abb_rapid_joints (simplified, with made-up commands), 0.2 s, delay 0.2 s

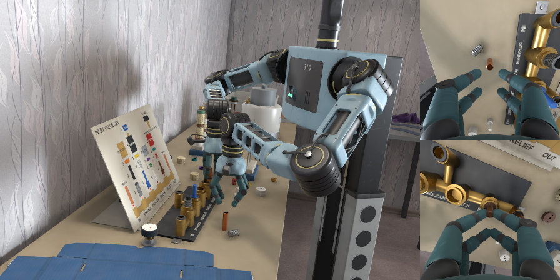R joints 59 51 -88 128 -120 85 -4, 331 -147 894, 1 -1 -100, -15 -99 1, 6, tips 19 -11 130, 19 12 130, -19 6 127, -19 -5 127. L joints 43 29 -73 117 -130 99 48, 339 53 891, 0 -1 -100, 87 -49 0, 28, tips 19 22 131, 19 -22 131, -19 -22 131, -19 22 131. Torso joints 769. Base. Camera 721 1080 1348, -28 -93 -25, -96 27 7
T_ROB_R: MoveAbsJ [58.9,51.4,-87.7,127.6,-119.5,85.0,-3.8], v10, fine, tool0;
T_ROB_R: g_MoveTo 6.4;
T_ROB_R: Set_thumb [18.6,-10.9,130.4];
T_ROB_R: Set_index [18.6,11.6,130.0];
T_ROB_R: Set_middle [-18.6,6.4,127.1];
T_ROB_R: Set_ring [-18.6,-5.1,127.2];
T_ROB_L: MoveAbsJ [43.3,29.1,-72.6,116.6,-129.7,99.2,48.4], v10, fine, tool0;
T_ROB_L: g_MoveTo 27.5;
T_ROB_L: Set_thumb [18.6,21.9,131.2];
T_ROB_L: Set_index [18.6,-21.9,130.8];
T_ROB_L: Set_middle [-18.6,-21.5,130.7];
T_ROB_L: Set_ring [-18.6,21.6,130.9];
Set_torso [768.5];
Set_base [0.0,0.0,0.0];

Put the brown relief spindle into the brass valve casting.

T_ROB_R: MoveAbsJ [59.9,52.0,-86.7,128.7,-117.9,86.2,-3.8], v30, fine, tool0;
T_ROB_R: g_MoveTo 21.0;
T_ROB_R: Set_thumb [18.6,-19.4,130.6];
T_ROB_R: Set_index [18.6,20.5,130.3];
T_ROB_R: Set_middle [-18.6,20.0,129.7];
T_ROB_R: Set_ring [-18.6,-19.7,129.8];
T_ROB_L: MoveAbsJ [41.9,29.0,-74.1,114.1,-131.7,96.4,47.7], v50, fine, tool0;
T_ROB_L: g_MoveTo 27.8;
T_ROB_L: Set_thumb [18.6,21.8,131.2];
T_ROB_L: Set_index [18.6,-21.8,130.8];
T_ROB_L: Set_middle [-18.6,-21.9,130.8];
T_ROB_L: Set_ring [-18.6,21.6,131.4];
